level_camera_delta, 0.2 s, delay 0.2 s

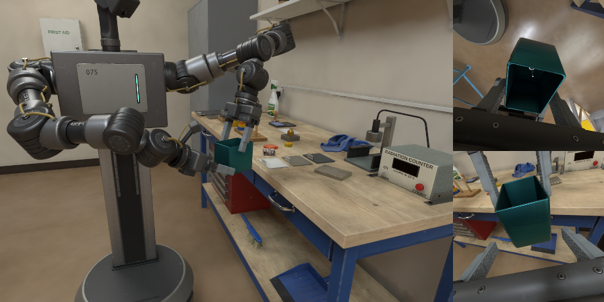R -25 278 742, 69 42 59, 65 0 -76, 110. L 21 225 776, -27 93 -24, 67 0 -74, 70. Camera 370, 0 30 95, 100 -1 0

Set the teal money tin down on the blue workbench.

R476485480500500500500 L591501516500476499488
